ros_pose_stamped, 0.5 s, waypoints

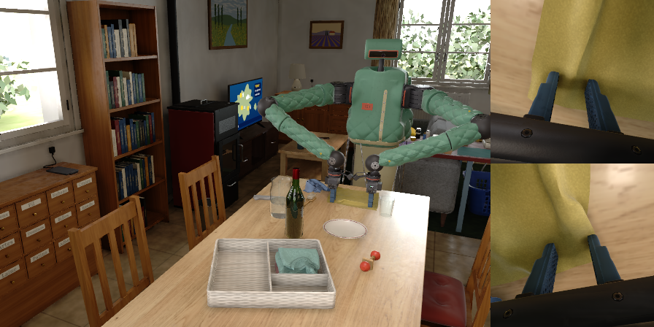R 695 -97 14, 3 0 -100, 100 7 3, 37. L 679 88 14, 3 0 -100, -100 -7 -3, 32. Base. Camera 2655 321 811, -87 -40 -30, -42 91 0
right_pose: {position: {x: 0.6953, y: -0.0969, z: 0.0140}, orientation: {x: 0.681, y: 0.732, z: 0.012, w: 0.011}}
right_gripper: {position: 0.0369}
left_pose: {position: {x: 0.6792, y: 0.0883, z: 0.0137}, orientation: {x: -0.731, y: 0.682, z: -0.010, w: 0.010}}
left_gripper: {position: 0.0325}
base: {forward: 0.0000, left: 0.0000, turn_left: 0.000}

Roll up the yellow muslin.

right_pose: {position: {x: 0.6958, y: -0.0965, z: 0.0132}, orientation: {x: 0.680, y: 0.733, z: 0.014, w: 0.011}}
right_gripper: {position: 0.0275}
left_pose: {position: {x: 0.6792, y: 0.0883, z: 0.0117}, orientation: {x: -0.732, y: 0.681, z: -0.013, w: 0.014}}
left_gripper: {position: 0.0275}
base: {forward: 0.0000, left: 0.0001, turn_left: 0.000}
